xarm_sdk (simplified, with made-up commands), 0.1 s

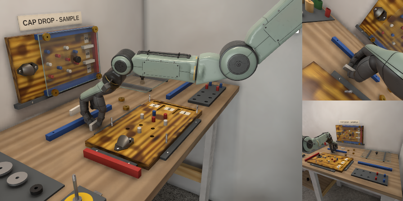R 473 610 26, 0 0 -100, 68 73 0, 10, tips 20 40 148, 31 69 150, 9 70 150, -14 49 79. Base. Camera -375 684 455, 87 -30 -39, -32 -95 0
arm.set_servo_cartesian([472.9, 610.2, 25.8, 180.0, 0.2, 137.3])
arm.set_gripper_position(77)
arm.move_thumb(19.8, 40.0, 148.4)
arm.move_index(30.8, 69.4, 150.0)
arm.move_middle(8.6, 69.6, 149.7)
arm.move_ring(-13.6, 48.6, 79.4)
base.move(0.0, 0.0, 0.0)

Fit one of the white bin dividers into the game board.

arm.set_servo_cartesian([472.8, 610.2, 25.8, 180.0, 0.2, 137.3])
arm.set_gripper_position(0)
arm.move_thumb(19.8, 39.0, 148.4)
arm.move_index(30.8, 66.4, 150.0)
arm.move_middle(8.6, 67.6, 149.7)
arm.move_ring(-13.7, 48.6, 79.5)
base.move(0.1, 0.0, 0.0)
